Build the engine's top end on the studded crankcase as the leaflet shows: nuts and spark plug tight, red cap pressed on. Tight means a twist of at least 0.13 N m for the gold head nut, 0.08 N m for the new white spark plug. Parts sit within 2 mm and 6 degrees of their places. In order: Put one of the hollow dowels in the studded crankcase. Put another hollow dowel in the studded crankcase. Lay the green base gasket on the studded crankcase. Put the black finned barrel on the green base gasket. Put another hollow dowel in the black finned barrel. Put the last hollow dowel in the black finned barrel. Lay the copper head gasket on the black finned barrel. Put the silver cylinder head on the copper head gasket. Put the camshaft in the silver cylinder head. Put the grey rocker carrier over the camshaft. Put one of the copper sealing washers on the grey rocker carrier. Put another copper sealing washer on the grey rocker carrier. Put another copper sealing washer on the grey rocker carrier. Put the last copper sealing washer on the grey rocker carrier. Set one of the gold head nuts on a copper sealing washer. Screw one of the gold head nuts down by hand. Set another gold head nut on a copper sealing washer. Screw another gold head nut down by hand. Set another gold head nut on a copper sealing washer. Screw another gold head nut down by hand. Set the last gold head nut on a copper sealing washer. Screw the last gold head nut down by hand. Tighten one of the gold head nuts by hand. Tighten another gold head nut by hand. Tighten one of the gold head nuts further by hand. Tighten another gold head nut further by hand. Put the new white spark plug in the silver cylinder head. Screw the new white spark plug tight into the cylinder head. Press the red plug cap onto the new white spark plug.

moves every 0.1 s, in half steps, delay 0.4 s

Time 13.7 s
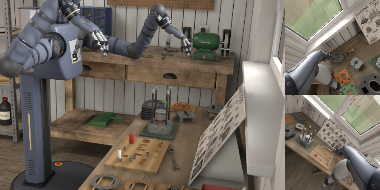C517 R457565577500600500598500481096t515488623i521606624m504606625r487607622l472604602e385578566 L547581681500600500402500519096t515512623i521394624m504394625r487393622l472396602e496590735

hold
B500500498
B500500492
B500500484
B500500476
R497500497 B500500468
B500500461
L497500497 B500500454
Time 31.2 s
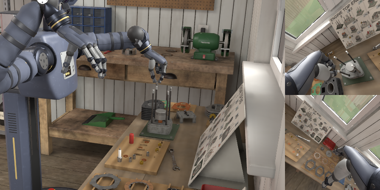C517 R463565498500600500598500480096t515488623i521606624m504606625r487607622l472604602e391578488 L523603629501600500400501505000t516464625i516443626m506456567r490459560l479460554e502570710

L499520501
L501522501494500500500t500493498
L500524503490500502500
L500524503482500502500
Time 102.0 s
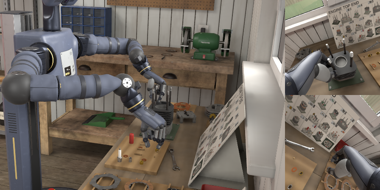C517 R517628515500600500597500475010t515529625i515565626m507543574r490540566l479539559e419576488 L523627630495593463401500513000t516465624i516443626m506456567r490459560l479460554e489584732

L500502500506510500500
L500504500497510500500
L500504500494506500500
hold
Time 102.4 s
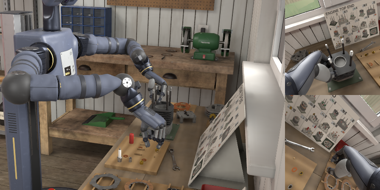C517 R517628515500600500597500475010t515529625i515565626m507543574r490540566l479539559e419576488 L523627630493593464402500520001t517465624i517444625m506456567r490459560l479460554e489583732

hold
Lt499497500i500504499
Lt500499500i500501500
Lt500501500i500499500
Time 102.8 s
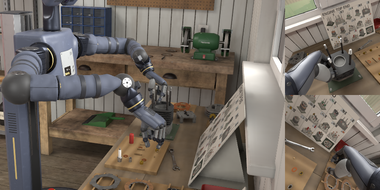C517 R517628515500600500597500475010t515529625i515565626m507543574r490540566l479539559e419576488 L523627630491593464403500525001t517465624i517444625m506456567r490459560l479460554e488584733

Lt500502500i500498500
Lt500503500i500497500
Lt500504500i500496500
Lt500504500
Lt500504500
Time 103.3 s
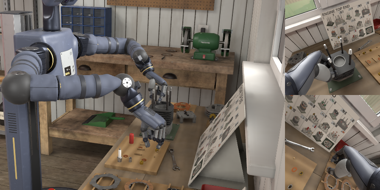C517 R517628515500600500597500475010t515529625i515565626m507543574r490540566l479539559e419576488 L523627630491593464403500525002t517467624i517443626m506456567r490459560l479460554e488584733

hold
hold
Lt500500499
Lt500499500
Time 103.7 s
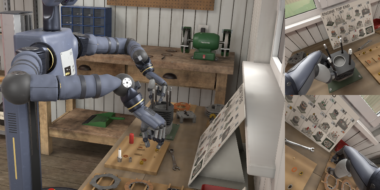C517 R517628515500600500597500475010t515529625i515565626m507543574r490540566l479539559e419576488 L523627630491593464403500525008t517470624i517439626m506456567r490459560l479460554e488584733

Li499498500m500500502r500500501l500500501
Lt499499501m500501503r500500502
Lt499499500i499498500m500501504l500500502
Li499498500m500500502r500500502
L499498501500494500500t499499500m500500502r500500502l500500502
L499498501497488500500t499500500r500500502
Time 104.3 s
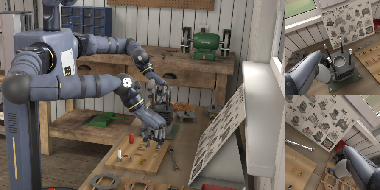C517 R517628515500600500597500475010t515529625i515565626m507543574r490540566l479539559e419576488 L523627630491593464403500525009t517471624i516437625m506456569r490459560l478460555e488584733

L497498500496482502500m500500502r500500502
L499498501496476502500r500500502l500500501
L500498500497478500500m500500502
L499498499499486499500r500500502
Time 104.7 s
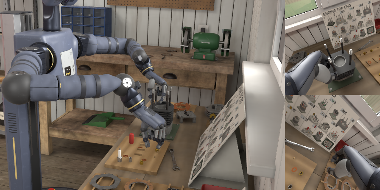C517 R517628515500600500597500475010t515529625i515565626m507543574r490540566l479539559e419576488 L523627630493592463402500521009t516470624i515436626m507457572r490459563l478460557e488584733

L500498500499492499500l501501501
hold
hold
Lt499496500i500505500l500501501
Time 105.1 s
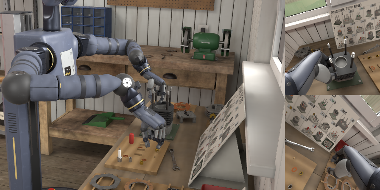C517 R517628515500600500597500475010t515529625i515565626m507543574r490540566l479539559e419576488 L523627630498592460400500506009t516470624i515435626m507457573r490459565l478460558e489586731

hold
Lt500496500i501506500
Lt500496500i501506500
Lt500496500i501506500
Lt500501500i500506500
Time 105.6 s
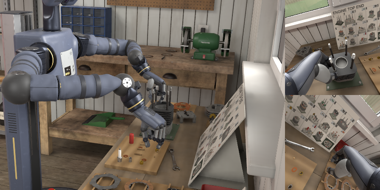C517 R517628515500600500597500475010t515529625i515565626m507543574r490540566l479539559e419576488 L523626630499591459400500504007t515469624i515437626m507457574r490459566l478461559e489586731

Lt500497499i500504499
Lt501494498i501506497m500500498r500500498l501499498
Li501504498m500500497r500500497
Lt501491498i501506498m500500497l501499497
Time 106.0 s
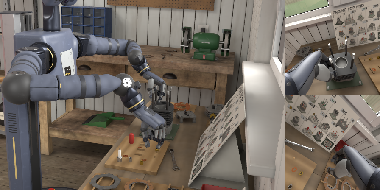C517 R517628515500600500597500475010t515529625i515565626m507543574r490540566l479539559e419576488 L523626630499591459400500504001t515466625i516443626m507457574r490459566l478461559e489586731

Lt501492499m500500497r500500497
Lt501493499m500500497r500500497l500500498
Li501507498l500500498
hold
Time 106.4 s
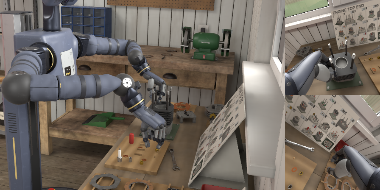C517 R517628515500600500597500475010t515529625i515565626m507543574r490540566l479539559e419576488 L523626630499591459400500504000t515466624i516444626m507457572r490459564l479460558e489586731

hold
Lm500499499r500499499
L500498500
L500498500504500501500e506488497
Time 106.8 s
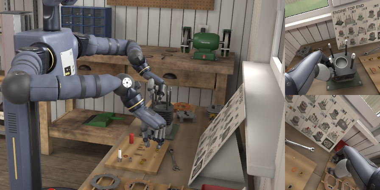C517 R517628515500600500597500475010t515529625i515565626m507543574r490540566l479539559e419576488 L523626630499591459400500504000t515465625i516444626m507457568r490459561l479460555e489586731

L501500499508502500500
L501500499511504499500
L500500500511508499500
L497500500504510498500
L497502500494508500500
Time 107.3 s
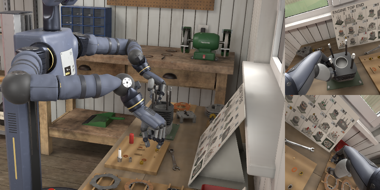C517 R517628515500600500597500475010t515529625i515565626m507543574r490540566l479539559e419576488 L523626630498593462400500505000t515465625i516444626m507456567r490459560l479460555e490584730

L500502500490508502500
L501502499490510502500
L501502499496510502500
L503500500503508500500
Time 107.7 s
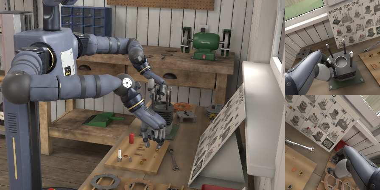C517 R517628515500600500597500475010t515529625i515565626m507543574r490540566l479539559e419576488 L523627630497594465401500511000t515465625i516444626m507456567r490459560l479460555e490584730

L501500501507508498500
L501500501507510498500
L500502500501510499500
L500500500496508502500
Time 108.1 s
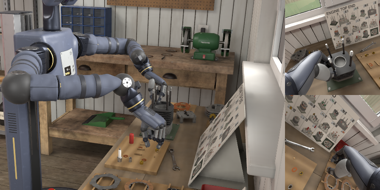C517 R517628515500600500597500475010t515529625i515565626m507543574r490540566l479539559e419576488 L523627630493593463402500518000t515465625i516444626m507456567r490459560l479460555e489584732

L499500501496504502500
hold
hold
Lt500495498i501505498
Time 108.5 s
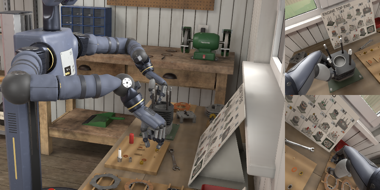C517 R517628515500600500597500475010t515529625i515565626m507543574r490540566l479539559e419576488 L523627630491593465403500525000t515465625i516444626m507456567r490459560l479460555e488583733

Lt500498500i500502500
Lt500501500i500499500
Lt500502500i500498500
Lt500504500i500497499
Lt500505500i499496500
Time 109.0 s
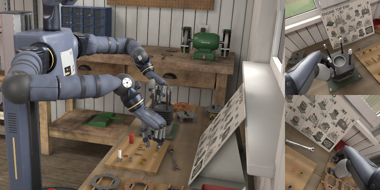C517 R517628515500600500597500475010t515529625i515565626m507543574r490540566l479539559e419576488 L523627630491593464403500525000t515465625i516444626m507456567r490459560l479460555e488583733

Lt500507500i499493500m500500502r500500502l500500502
Li499495500m500501504l500501504
Lt500505499m500501505
Lt500499499r500500502
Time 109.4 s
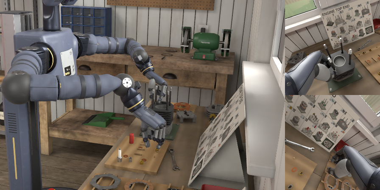C517 R517628515500600500597500475010t515529625i515565626m507543574r490540566l479539559e419576488 L523627630491593464403500525004t515468625i516441626m507456568r490459560l479460555e488583733

Lm499500502r500500502l501500502
L500500500t500497500m499500502
Lr500500502
hold
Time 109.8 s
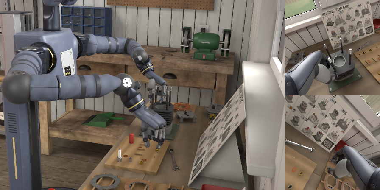C517 R517628515500600500597500475010t515529625i515565626m507543574r490540566l479539559e419576488 L523627630491593464403500525013t515474624i515436626m507457572r490459562l478461558e488583733

Lr500501501
R500496500t500499500i500501500 L500498500r500501501
R499484501500498500500 L500488503
R497472506500492500500 L502474507
R492482512499480499500 L507468525
R485500516499470499500 L511470545
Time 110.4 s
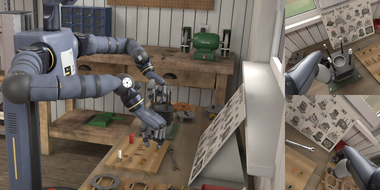C517 R517628515500600500597500475010t515529625i515565626m507543574r490540566l479539559e419576488 L523627630491593464403500525010t515471624i515435626m506457574r490459565l479461560e488583733

R483512519500466500500 L519478560501506499500
R484514521501464501500 L526488572501512499500
R484516521501462501500 L534502582503518497500
R483516522500462500500 L538512586506524497500
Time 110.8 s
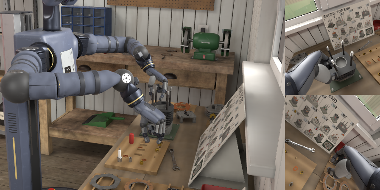C517 R516625517500600499599500486011t515528625i515566626m507543574r490540566l479539559e417575488 L525622634491593464403500525010t515471624i515435626m506457574r490460566l479461560e484581737

R481516521500462500500 L541514588506526497500
R483516519500462500500 L541516588505526494500e464494525
R484516518500464500500 L540516590505526494500e474492517
R484516521501464501500 L540516590505528494500
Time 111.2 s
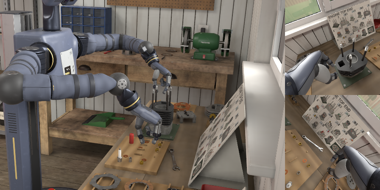C517 R512628521500600500599500514011t515528625i515566626m507543574r490540566l479539559e413576487 L531621650489594467407501536010t515471624i515435626m506457574r490460566l479461560e473579747

R484516521501462501500 L539516589505528494500
R484516521501462499500 L540516587507526495500
R483516519501462499500 L540516587507526495500
R483514519500462500500 L540516587505526494500
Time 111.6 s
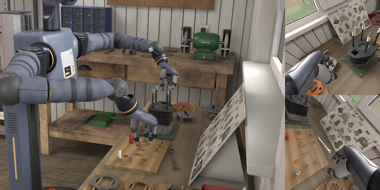C517 R508631526500600499591500541011t515528625i515566626m507543574r490540566l479539559e412577487 L540624671486595473416503553010t515471624i515435626m506457574r490460566l479461560e467578751

R484516521500462500500 L536516583504526496500
R484516521500464500500e514502502 L534514573504524496500
R483516519499464501500e514502502 L526510555506518497500
R483514519500462500500e519504503 L516506536504510498500
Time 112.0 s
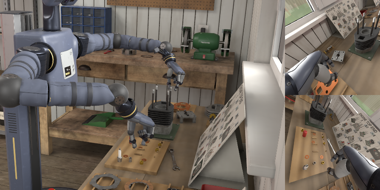C517 R504635530500600500575500566011t515528625i515566626m507543574r490540566l479539559e413579487 L549628691485597480428503569010t515471624i515435626m506457574r490460566l479461560e468580750

R483516519501464501500 L507502517
R485516516501468501500 L502500504501502499500
R489524512500478500500 L500500500
R495530506500488500500
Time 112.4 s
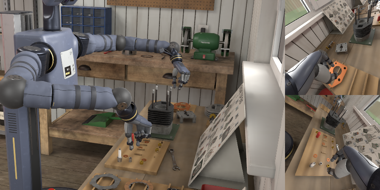C517 R500638535500600500553500585011t515528625i515566626m507543574r490540566l479539559e417580488 L555630705485598485440503580010t515471624i515435626m506457574r490460566l479461560e473582747

R497520503
hold
hold
R501510499
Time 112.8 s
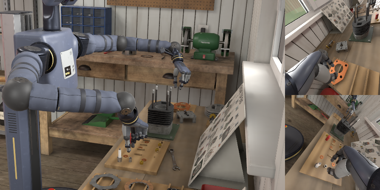C517 R498643538500600500535500594011t515528625i515566626m507543574r490540566l479539559e420582489 L556630707485598486441503581010t515471624i515435626m506457574r490460566l479461560e473582747

R503520497
R501524499
R501522499
R500520500
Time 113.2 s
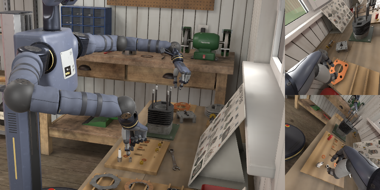C517 R498645538500600500533500594011t515528625i515566626m507543574r490540566l479539559e420582489 L555630707485598486441503581010t515471624i515435626m506457574r490460566l479461560e473582747

R500516500499500499500
R500510500
hold
hold
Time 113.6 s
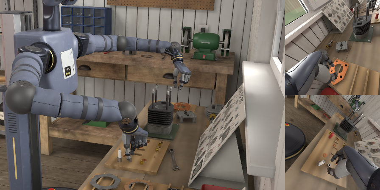C517 R498650538500600500534500594011t515528625i515566626m507543574r490540566l479539559e421584489 L556630707485598486441503581010t515471624i515435626m506457574r490460566l479461560e473582747

hold
Rt500506500i500493500
hold
Rt500506500i501493500
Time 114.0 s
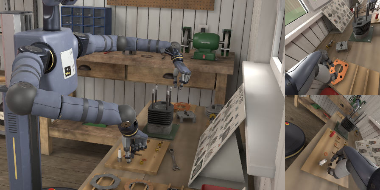C517 R498652538500600500534500594011t515528625i515566626m507543574r490540566l479539559e421584489 L556630707485598486441503581010t515471624i515435626m506457574r490460566l479461560e473582747

Rt500505500i501493500
Rt500505500i501493500
Rt500503499i500495498
Rt501506498i501493497m500500498r500501498l500500498
Ri501494497m500500497r500500497
